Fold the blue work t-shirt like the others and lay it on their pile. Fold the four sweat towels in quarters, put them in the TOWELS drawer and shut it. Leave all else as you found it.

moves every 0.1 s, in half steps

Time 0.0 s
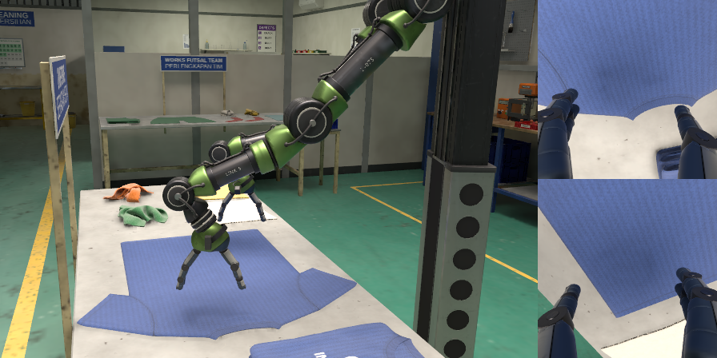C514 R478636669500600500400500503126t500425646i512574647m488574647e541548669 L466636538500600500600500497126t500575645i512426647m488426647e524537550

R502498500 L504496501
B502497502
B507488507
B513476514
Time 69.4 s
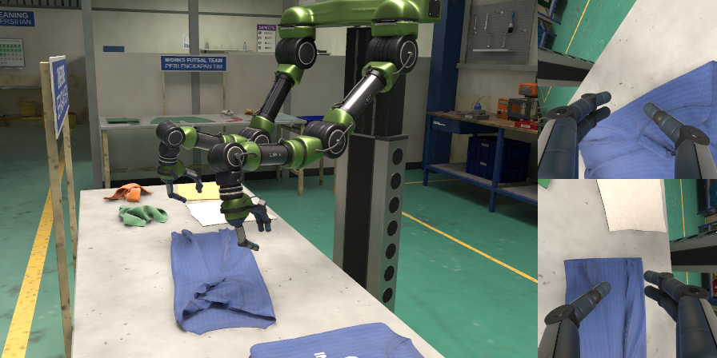C514 R433618678547579539579442522045t500469646i512530647m488530646e487578715 L495617568547579539465558426045t500531646i512470647m488470647e541559615

hold
hold
Rt500501500i500499500m500499500 Lt500499500i500502500m500501500
R502498501499504502500t500503500i500498500m500498500 L502498504499496502500t500497499m500502499
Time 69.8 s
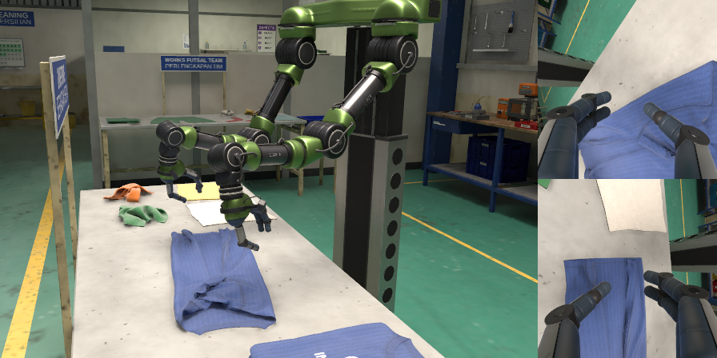C514 R433618678547579539579442522044t500469646i512530647m488530646e487578715 L495617568547579539465558426044t500531646i512470647m488470647e541559615

R501498503498510506500t500507498i500494499m500495499 L500498507495494504500t500493498i500506499m500505499
R501500506497514508500t500503500i500498500m500498500 L498498511494490505500t500498500i500502500m500501500
R501500506496518509500t500499500 L496498512493488507500t500501501i500500499m500501501
R502500504496520512500 L495500514492486509500i500498500
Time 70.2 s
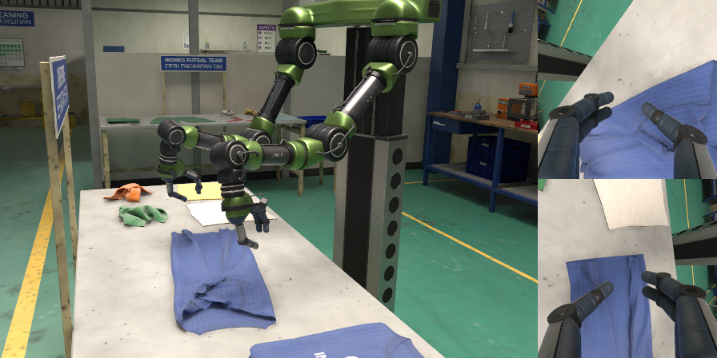C514 R433618679546582534583446516038t500472645i512527647m488527646e488579716 L494617569542582539468554422039t500528645i512473646m488472647e543561617

R502500504495524514500t500498500 L495500514490484510500i500499500
R502500504494526515500 L494500515490482510500
R501500506493530517500 L493500517489480512500
R501500506495532518500 L492500522486478513500
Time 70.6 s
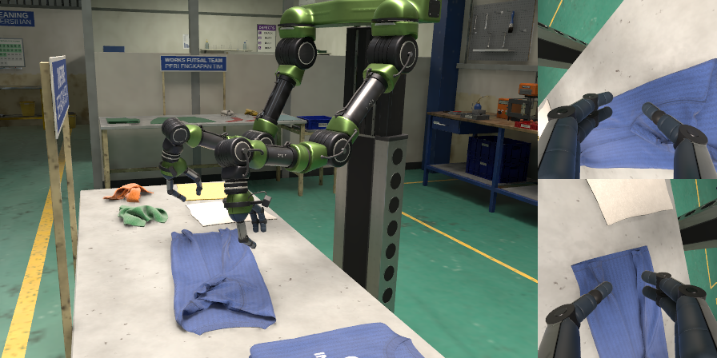C514 R433619679543587524589455503040t500471645i512527647m488528646e491581718 L492617572532587538473547416040t500529646i512472646m488472647e546566620

R503500507494534520500 L491502523485476514500
R501500506492538522500 L490502525485476514500
R503502507491540523500 L490502525484474516500
R501502506493542524500 L491502528484472516500
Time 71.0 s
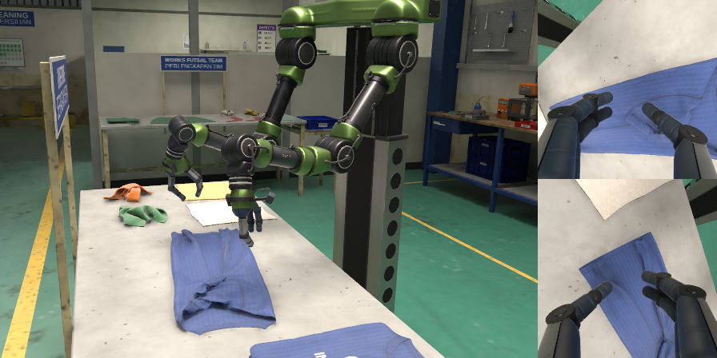C514 R433619679535593511593467484040t500471645i512527647m488528646e495584722 L490618576519592533483536408040t500529646i512472646m488472647e550572625

R503502507493540524500 L492502529484472516500
R501502506493540524500 L492502529484472516500
R503502507491540523500 L492502529483472517500
R503504507491542523500 L492504529483472517500
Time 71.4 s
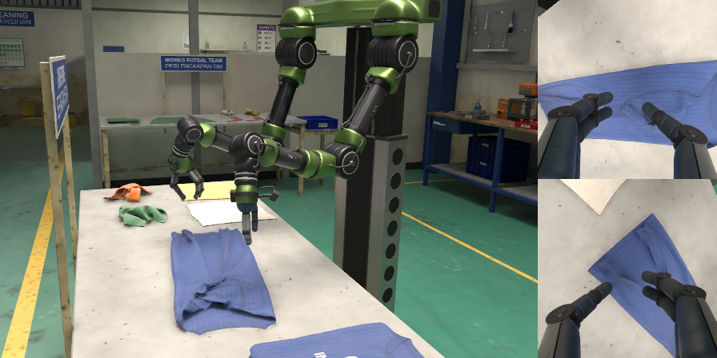C514 R433620680523597499590478463040t500471645i512527647m488528646e500587726 L488618580504597526496526404040t500529646i512472646m488472647e555577632

R503502507491542523500 L492504529483472517500
R502504504493542524500 L491504530484472516500
R502502504493542524500 L493504532484472516500
R502504504493542524500 L493504532484472516500
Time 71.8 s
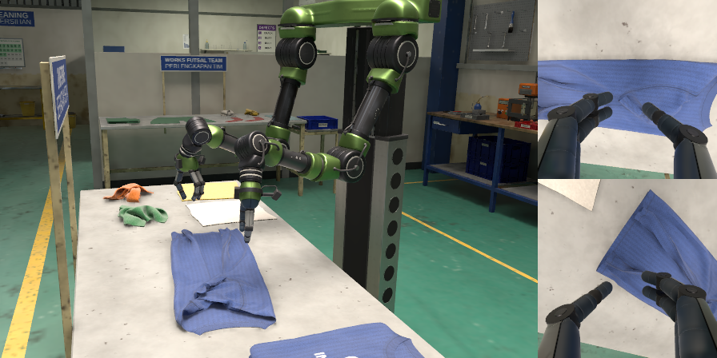C514 R432621680507599491580489442040t500471645i512527647m488528646e505589729 L486619585491598516510517402040t500529646i512472646m488472647e560582638

R501504506491540523500 L493504532484472516500
R503504507491540523500 L493504532484472516500
R504504505491540523500 L493504534483472517500
R504504505491542523500 L492504533483472517500
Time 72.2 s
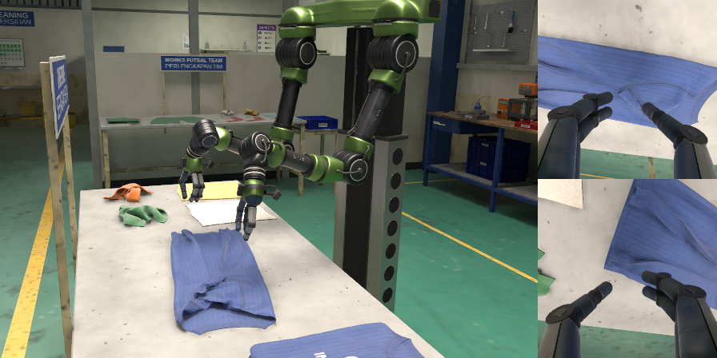C514 R432622681490599486565495424040t500471645i512527647m488528646e509590732 L484620590480598503525509404040t500529646i512472646m488472647e564585644

R502504504491542523500 L493504534483472517500
R502504504493542524500 L492506533484472516500
R502504504493542524500 L491504535484472516500
R502506504492542522500 L491506535486472517500
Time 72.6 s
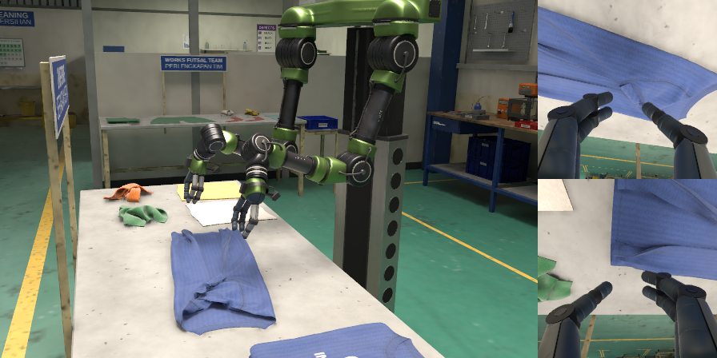C514 R432622682473595486544500410040t500471645i512527647m488528646e513591733 L482621596471595490541503409040t500529646i512472646m488472647e569588650

R502506504489540519500 L492506536489472516500
R501506506485540511500 L493506534499470516500
R501504506479538505500 L493504534509470516500
R499504504477536501500 L494504533516468516500
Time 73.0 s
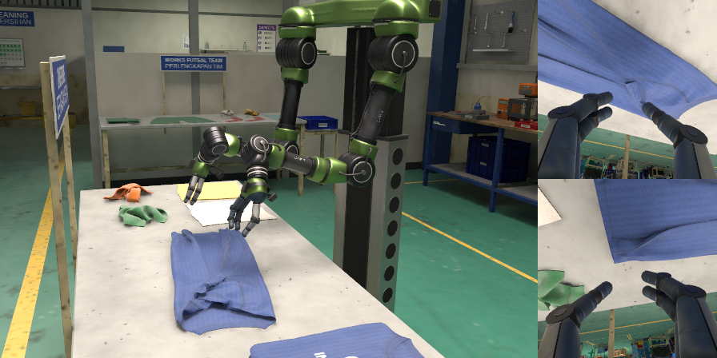C514 R431623682463592485522493403040t500471645i512527647m488528646e514591734 L481622601464592483556507418040t500529646i512472646m488472647e571589653

R499506504476536500500 L496506534517468517500
R498506506476536500500 L496506534517468517500
R499506509474536499500 L498506538519468515500
R500504507474536499500 L498506538520468516500
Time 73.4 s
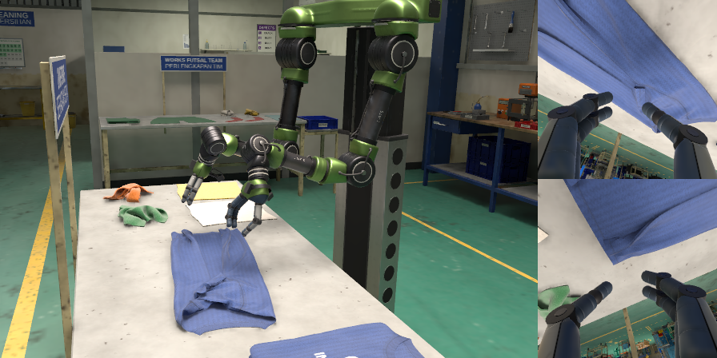C514 R431625683459589480501478402040t500471645i512527647m488528646e514591735 L480623607458590485570521432040t500529646i512472646m488472647e571589654

R500504507474536499500 L501506537520468516500
R498506506476536500500 L501506537519468518500
R498506506476536500500 L501506537517468517500
R498506506476538500500 L500506539517470517500
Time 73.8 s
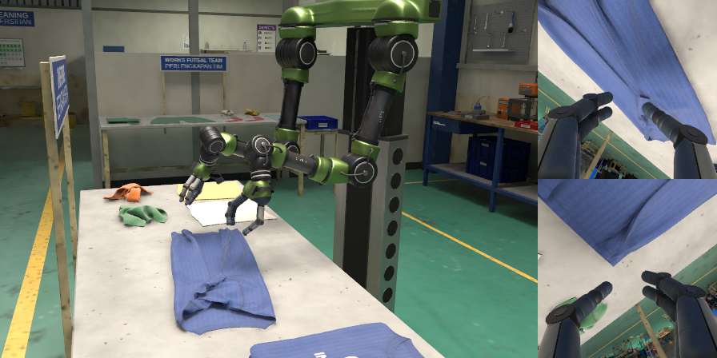C514 R430626684454586476480464409040t500471645i512527647m488528646e515592737 L479625614452586486578536449040t500529646i512472646m488472647e573589655

R500506507474538499500 L502506540517470517500
R500506507474536499500 L503506541517468517500
R498506506476534500500 L503506538519470515500
R499504504483524500500 L502504528514478512500
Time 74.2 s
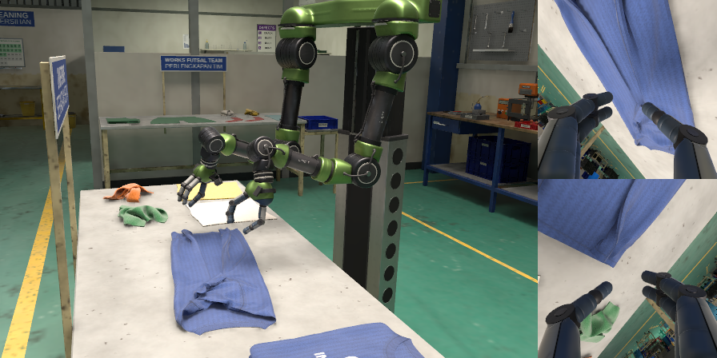C514 R430627685449582474461451422040t500471645i512527647m488528646e516592739 L479626620446583486582548468040t500529646i512472646m488472647e576590656

R501502503
hold
hold
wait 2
R501500503492512502500 L503500514505490506500
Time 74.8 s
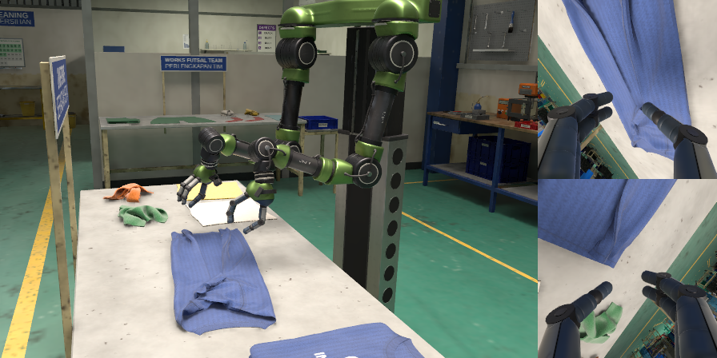C514 R429627685448581474459449424040t500471645i512527647m488528646e517592739 L479626622445582486582550472040t500529646i512472646m488472647e577591657

R501504503483524500500 L502504528512480511500
R499506504477534501500 L502506540516472516500
R499506504476536500500 L502506543517468517500
R499508504476536500500 L501508544517468517500
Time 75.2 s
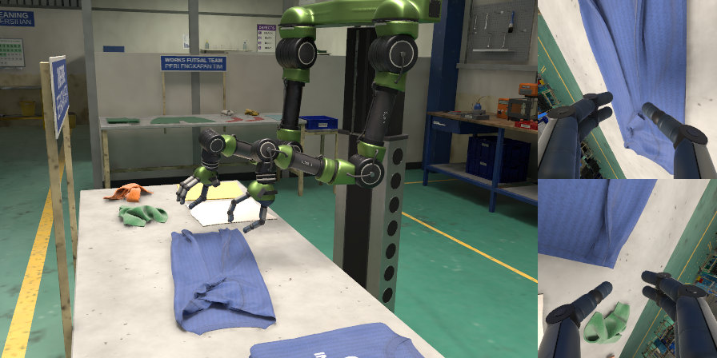C514 R429628685443578474448441438040t500471645i512527647m488528646e518592741 L479627627441579484581558488040t500529646i512472646m488472647e580591658

R498508503474536499500 L501508544519468518500
R499508502473536501500 L501508544519468518500
R499506502474538499500 L500508546520468516500
R500506500476536500500 L499508548519468515500
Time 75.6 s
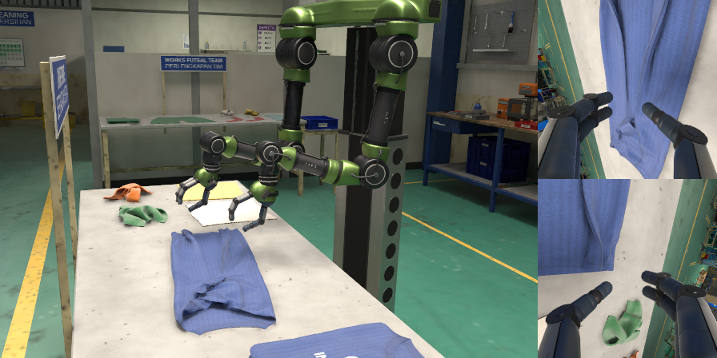C514 R428630686438574475436434461040t500471645i512527647m488528646e520593743 L478628635437575480575566510040t500529646i512472646m488472647e584592660

R500508500478536497500 L499508548518468512500
R498508499480534491500 L498508549520468506500
R496506499483534486500 L495506550522468500500
R494504498484532484500 L492508553524470497500
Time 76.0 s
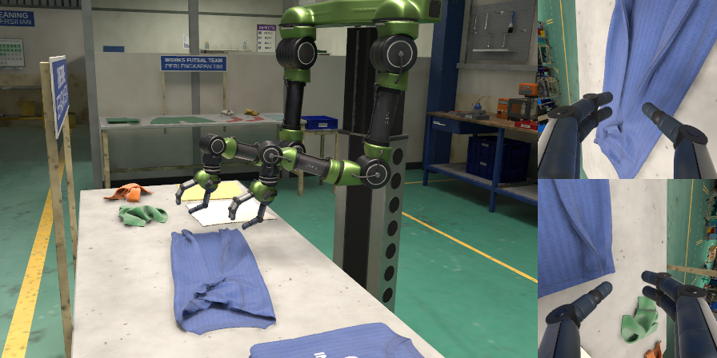C514 R428631686436574480428433484040t500471645i512527647m488528646e520593743 L478630643437574476567567532040t500529646i512472646m488472647e585592661

R494506498485532483500 L491508555523470494500
R495506497485532480500 L492508558523468494500
R495506497485532480500 L492508560525468493500
R494506498485532480500 L494508561526468494500
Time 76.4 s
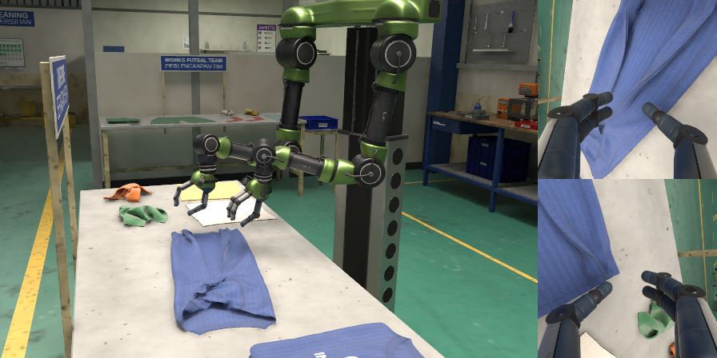C514 R426633685441580485419441504040t500471645i512527647m488528646e517592741 L476632653445580475561559553040t500529646i512472646m488472647e581592661

R492506497485532480500 L493508563525468495500
R492506497485532480500 L491510562523468494500
R492508497485532480500 L491508562523470494500
R492506497485532483500 L491510559525470493500
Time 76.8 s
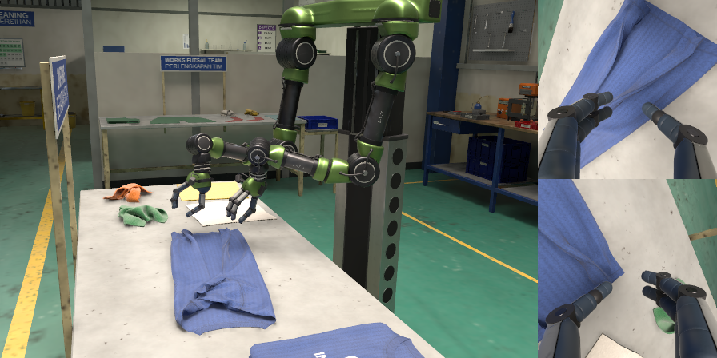C514 R425634685449585488416453525040t500471645i512527647m488528646e512591739 L475634663452585477551548571040t500529646i512472646m488472647e578591662

R492508497486532481500 L491510559525468495500
R492506497486532481500 L490510556525468495500
R492506497485532480500 L492508553525468495500
R492508497484530481500 L495510550525468493500
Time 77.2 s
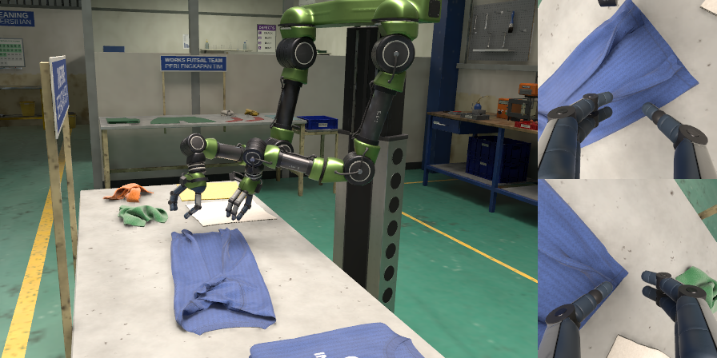C514 R423636684457590490418465545040t500471645i512527647m488528646e509591738 L473636673460590481537535586040t500529646i512472646m488472647e574590663

R492508497484532481500 L493510546523468494500
R492508497485532483500 L493510541523468494500
R494508498486532481500 L494508537523470494500
R495508497490532483500 L496510531520472492500
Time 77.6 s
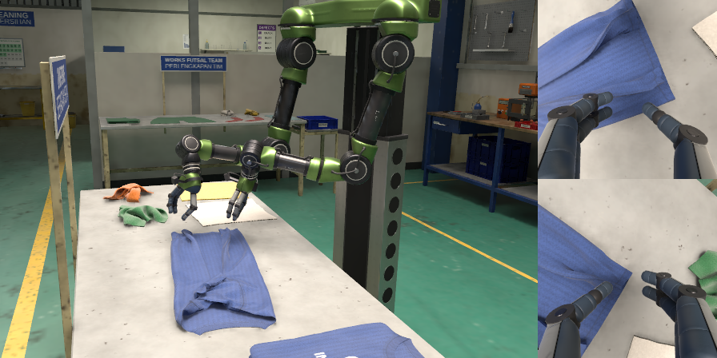C514 R422638684465593490425479563040t500471645i512527647m488528646e506590737 L471638681467593487521521596040t500529646i512472646m488472647e572590664

R496508495493534483500 L495510528516476491500
R496508495497536483500 L495510525512478489500
R496508495497536483500 L496508524511480488500
R496508495499536484500 L496510524511480488500
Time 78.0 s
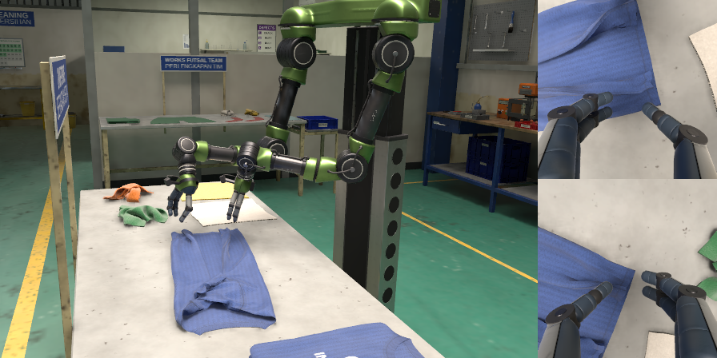C514 R421640683473596493438489578040t500471645i512527647m488528646e503590737 L470640686475596490508512599040t500529646i512472646m488472647e569589665

R496510495499536484500 L497510522511480488500
R496508492497534486500 L496510519510480490500
R497508493497532486500 L497508518508482488500
R497508493499530487500 L499508516508482488500
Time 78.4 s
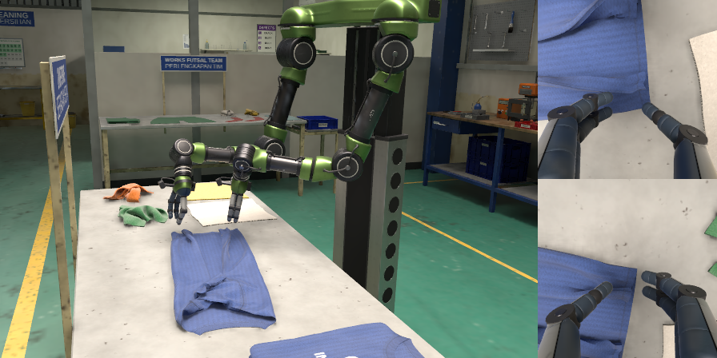C514 R420642682481598497455494589040t500471645i512527647m488528646e501589735 L470642689483598493497506600040t500529646i512472646m488472647e566588666

R499508494499528487500 L498506513507484490500
R499506494498526489500 L498506511508484491500
R499506494497524491500 L500506507507486493500
R499504497498522492500 L499506504507488493500
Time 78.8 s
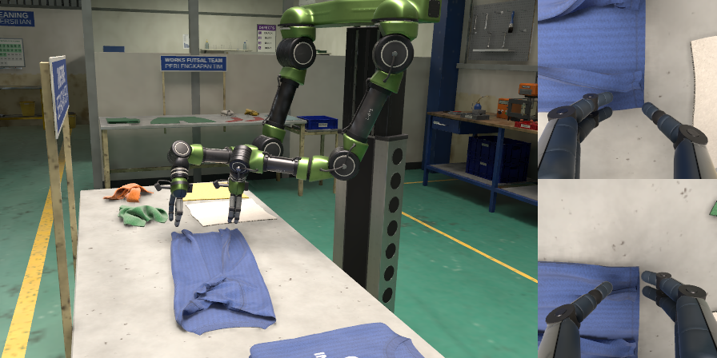C514 R419643681488599498470498595040t500471645i512527647m488528646e500588735 L469643692489599496488502599040t500529646i512472646m488472647e563587666

R499504497500518493500 L499504504506490495500
R499502497499516494500 L501504503503492495500
R501502496499512494500 L502504501502494497500
R502502497499508497500 L502502501501496498500
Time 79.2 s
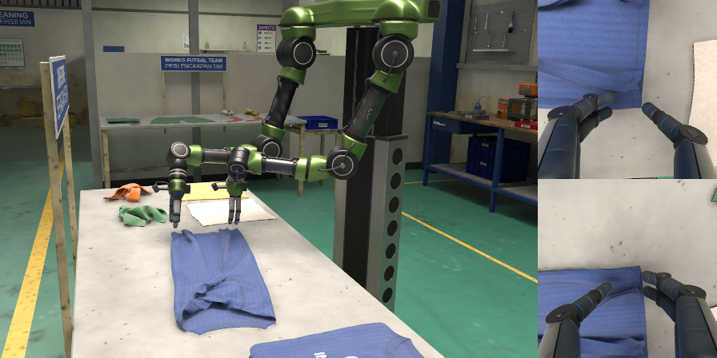C514 R419644681492600499479500598040t500471645i512527647m488528646e499588734 L469644692493600498482500598040t500529646i512472646m488472647e562586666

R503500499
hold
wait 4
L504500498
hold
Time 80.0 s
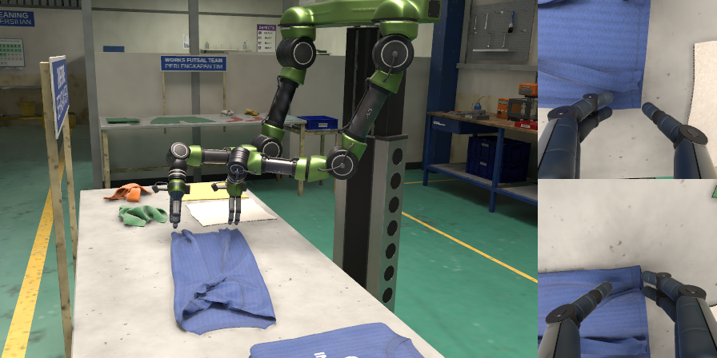C514 R419644681493600499481500598040t500471645i512527647m488528646e499588734 L469644692493600499481500598040t500529646i512472646m488472647e562586666

hold
L503498499
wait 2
R504502501501500498500 L502502501501500498500
R509508501499498497500 L502508501502498497500
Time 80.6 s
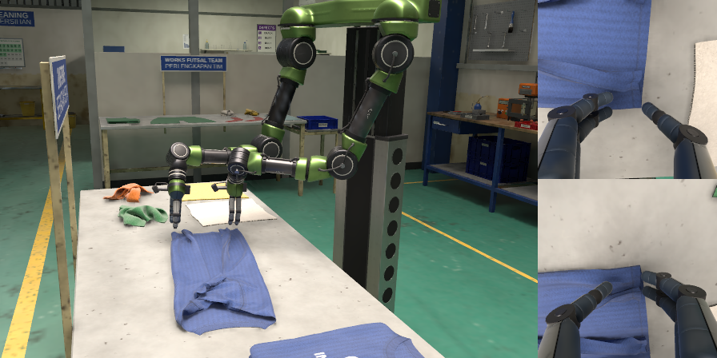C514 R419645681493600499481500598040t500471645i512527647m488528646e499588734 L469645692494600499481500598040t500529646i512472646m488472647e562586666

R512514501501498496500 L501516503501498496500
R514520500501496496500 L501522503502496494500
R514524500502496494500 L501526503500496493500
R513526502502496494500 L499526502502496494500
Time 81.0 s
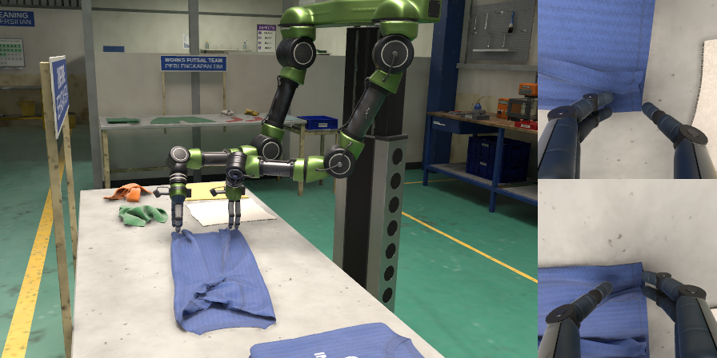C514 R421649681497600499479500598040t500471645i512527647m488528646e498588734 L468649693498600499479500598040t500529646i512472646m488472647e560585666

R509526501502498494500 L499526502502496494500
R507526500502498494500 L502526501
R504526501 L503526499
R503526499 L503526499
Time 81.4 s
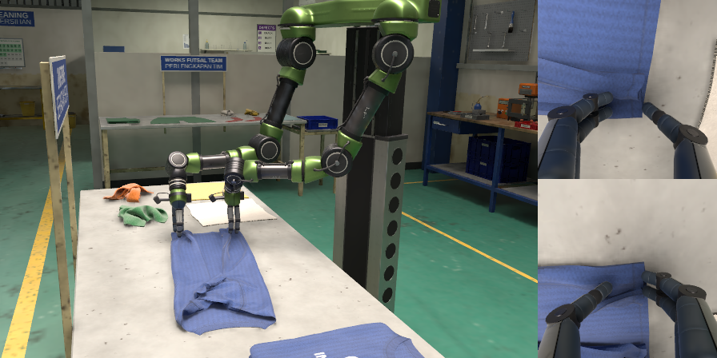C514 R422653681500600500478500597040t500471645i512527647m488528646e497587734 L468654693500600500478500597040t500529646i512472646m488472647e558584666

R503522499 L503522499500500500500
R503516499 L503516499
R503510499 L503508499
hold
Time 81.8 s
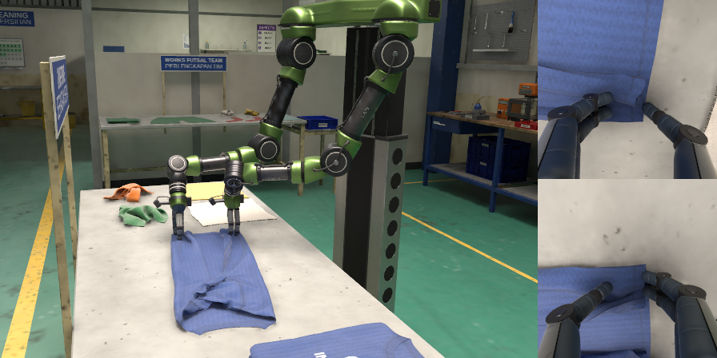C514 R422656681500600500478500597040t500471645i512527647m488528646e496587733 L468656693500600500478500597040t500529646i512473646m488472647e557584666

L503504499
Ri500501500 Li500499501
Rt500500501m500501500
hold
hold
R502504501
R502504501500500500500 L503506499
Rt500499500 Lm500499500
Lm500499499
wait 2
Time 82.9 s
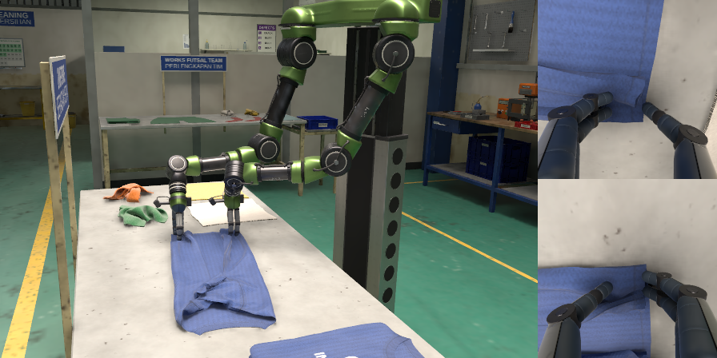C514 R422656681500600500478500597040t500471645i512528646m488528646e496587733 L468656693500600500478500597040t500529646i512472646m488472646e556584667

R503506502496500499500m500500501 L502506501492500497500i500498501
R503506502492500497500 L503508502486500495500
R503506502492500497500t500499500 L503508502488500496500m500500501
hold
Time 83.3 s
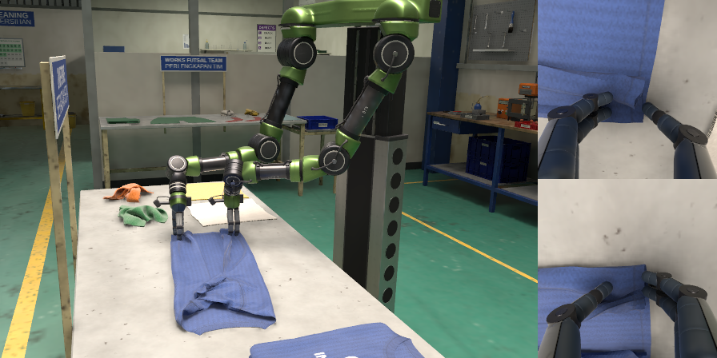C514 R422656681500600496478504597040t500471645i512527646m488528647e496587734 L468656693501600494478506597040t500529646i512472646m488472646e555583668

hold
hold
Ri500502501 Lt500501500
Rm500501500
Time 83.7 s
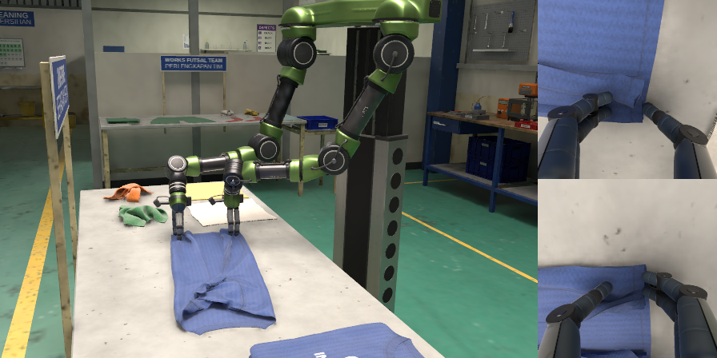C514 R422656681501600496478504597040t500471645i512528646m488528647e496587734 L468656693501600493478507597040t500529646i512472647m488472647e555583668

Ri500501501m500499500 Lt500499500i500500501m500501500
R504506498t500505500i500496501m500495500 L504506498t500495500i500505500m500505500
R505506496 L505506493
R505506493i500496500m500495500 L506506492t500495500i500505500m500505500
R506506492t500505500i500495500m500495500 L506506492t500495500i500505500m500505500
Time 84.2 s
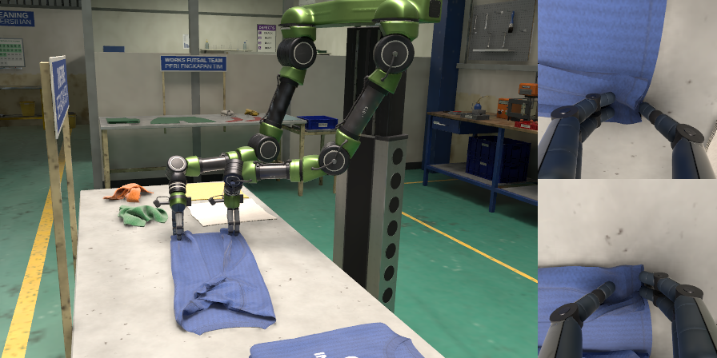C514 R422656680500600496478504597031t500475645i512523646m488523646e496587734 L468656692501600493478507597031t500524645i512476646m488476647e555583668

R506506492t500505500m500495500 L506506492t500495500i500504500m500505500
R507506493t500505500i500496500m500495500 L506506492t500495500i500504500m500505500
R507506493t500505500i500497501m500496500 L506506492t500495500i500504501m500505500
R507504493t500505500i500497501m500496500 L506506492t500495500m500505500
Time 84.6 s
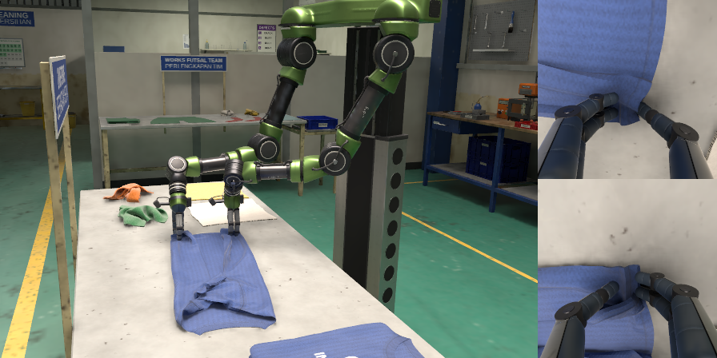C514 R422656679501600496478504597020t500481645i512518646m488517646e496587733 L468656691501600493478507597021t500518646i512480646m488481647e556583667

R505504493t500504500i500497501m500496500 L506506492t500495500i500503501m500505500
R505506493t500504500i500496500m500496500 L506506492t500495500i500504501m500505500
R505506493t500505500i500496500m500496500 L507506490t500495500i500504501m500505500
R506506492i500496500m500495500 L507506490t500494500i500504501m500505500
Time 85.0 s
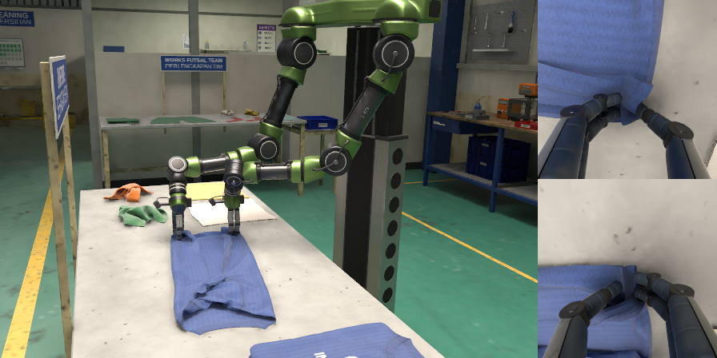C514 R423656678501600495478505597013t500485645i512515646m488515647e496587733 L469656690501600493478507597012t500514646i512485646m488486647e556584667

R506504492t500505500 L507506490t500494500i500504501m500505500
R506506492t500505500i500496501m500495500 L506506492t500493499i500504500m500505500
Rt500505500i500496501m500494500 L506508492t500498499i500505500m500506500
R505506496t500501500i500495500 Li500505500m500506499
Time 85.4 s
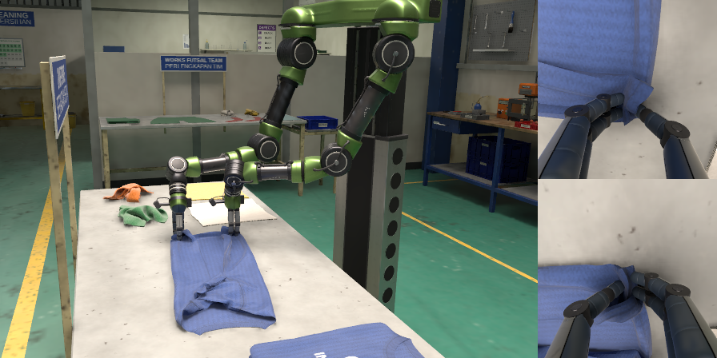C514 R423656677501600495478505597008t500488646i512513647m488513648e496587732 L469656689501600493478507597007t500513647i512489646m488489647e557584666

Ri500494499m500498499 Lm500507499
Rt500500499i500493499 Li500500501m500507499
Li500499500
Ri500494500 Lt500490496i500505498m500506497
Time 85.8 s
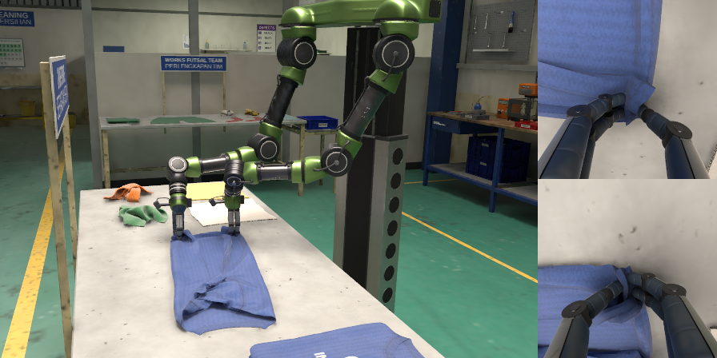C514 R423656676501600495478505597008t500486646i512509647m488513647e496587732 L469656688501600493478507597007t500514647i512490646m488491648e557584666

Ri500499499 Lt500480491i500512495m500513493
Rt500512495i500492496m500491496 Lt500472485i500519491m500520489
Rt500521490i500485492m500484493 Lt500473485i500519491m500520490
Rt500526486i500480490m500479491 Lm500520490
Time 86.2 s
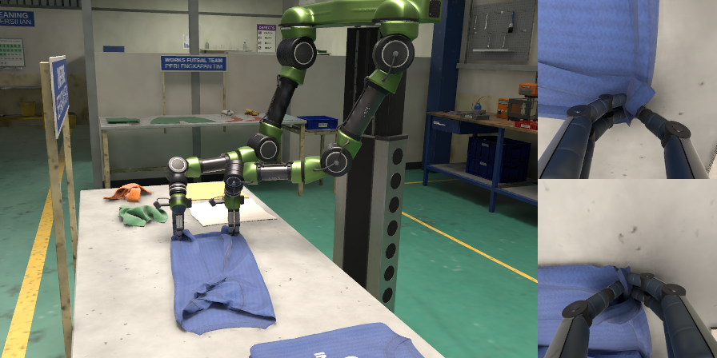C514 R423656676501600495478505597003t500489644i512507646m488510646e496587732 L469656688501600493478507597002t500511645i512492645m488493646e557584666

Rm500481491
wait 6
R504496501 L506498499
R504488501502500501500 L506488499502502501500
R504474498 L505476496502502504500
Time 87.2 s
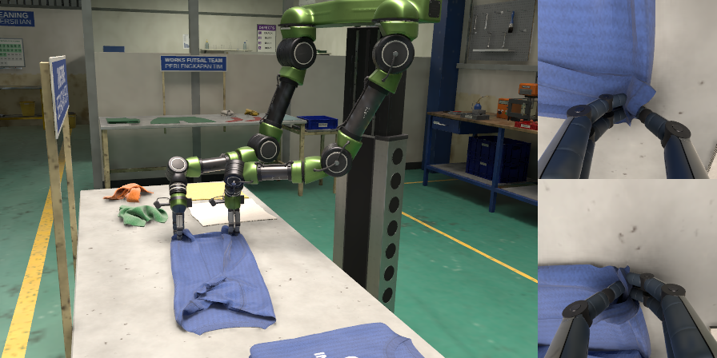C514 R423656676501600496478504597002t500489644i512507646m488509645e496587733 L469656688501600493478507597002t500511645i512492645m488493646e557584666

R504462498502500504500 L503464495504502505500
R505450496504500505500 L505452496505502506500
R505444496504500505500 L505446496505502506500
R503440495504500505500 L505440496505502506500
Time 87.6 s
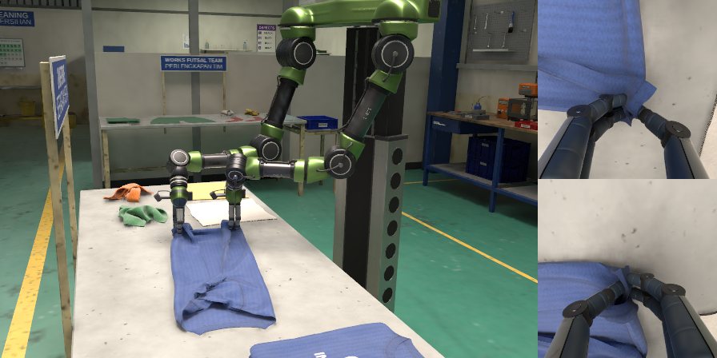C514 R423649676498600497477502597002t500489644i512507646m488509645e498588733 L469649688498600496479504598001t500511645i512492645m488493646e560586665

R503438495504500505500 L503438495504502508500
R502438494505502503500 L503438495504502508500
R503436495505502503500 L505438493503502507500
R505434493505502503500 L503436492503502507500
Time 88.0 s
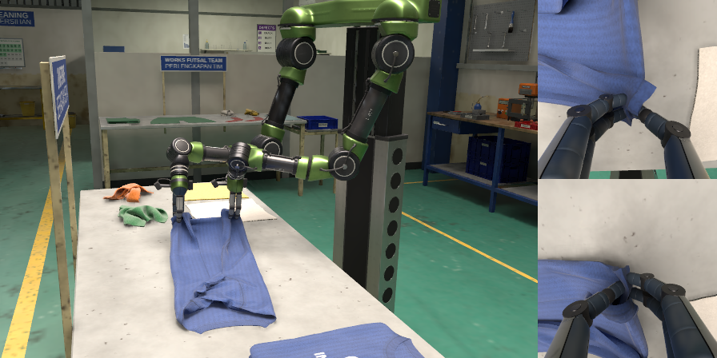C514 R423638675496600500478499598002t500489644i512507646m488509645e499588732 L469638687493600499480500598001t500511645i512492645m488493646e563587664

R505434493504502505500 L505434493501502506500
R503434492505504506500 L505434493501502506500
R503434492 L505434493501500506500
R503436492505502503500 L505438493501500506500
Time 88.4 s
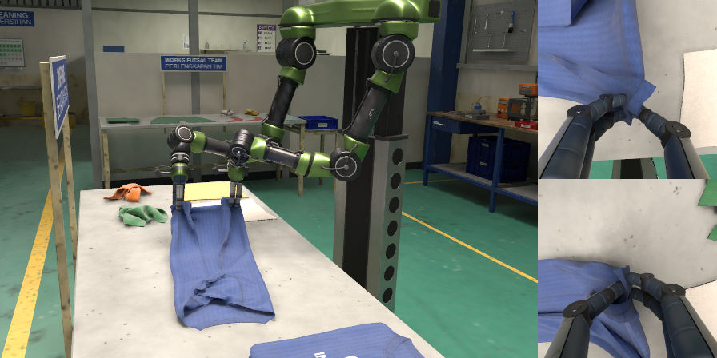C514 R423627674493600502480496598002t500489644i512507646m488509645e498587731 L470627686490599499481499598001t500511645i512492645m488493646e564587664

R505442493505502503500 L505444493501500506500
R503454495 L503454495501502506500
R505464496503502502500 L503466495
L504478498
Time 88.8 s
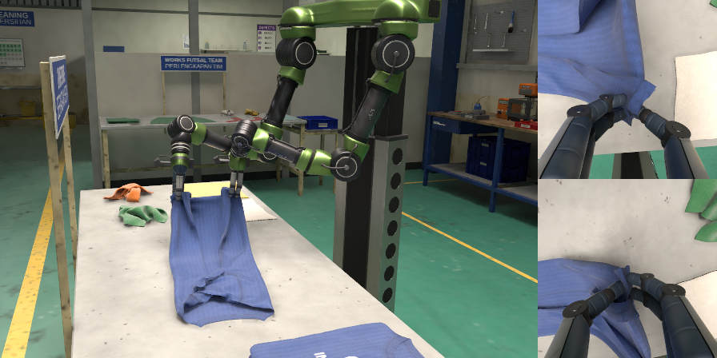C514 R424618673491599505481494598002t500490644i512507646m488509645e497587730 L470619685487599500481497598001t500511645i512492645m488493646e564587664

R504488498 L503488499
hold
hold
hold
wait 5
